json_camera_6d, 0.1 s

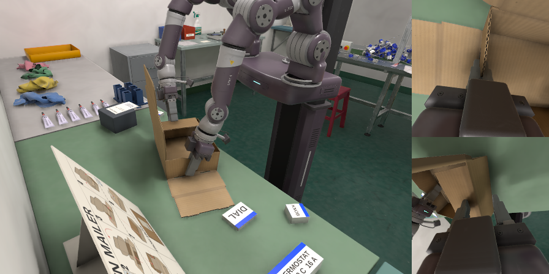R -130 -73 1021, 14 99 6, -27 -2 96, 52. L -53 110 844, -38 85 37, -31 -50 81, 7. Base. Camera 545, 2 -86 -51
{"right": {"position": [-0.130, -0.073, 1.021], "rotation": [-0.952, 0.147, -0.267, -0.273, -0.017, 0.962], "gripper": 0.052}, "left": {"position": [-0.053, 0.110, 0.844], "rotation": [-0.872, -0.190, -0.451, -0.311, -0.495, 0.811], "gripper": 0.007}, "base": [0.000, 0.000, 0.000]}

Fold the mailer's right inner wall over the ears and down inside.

{"right": {"position": [-0.127, -0.063, 1.011], "rotation": [-0.950, 0.151, -0.273, -0.298, -0.182, 0.937], "gripper": 0.049}, "left": {"position": [-0.051, 0.120, 0.850], "rotation": [-0.864, -0.206, -0.459, -0.315, -0.490, 0.813], "gripper": 0.004}, "base": [0.000, 0.000, 0.001]}
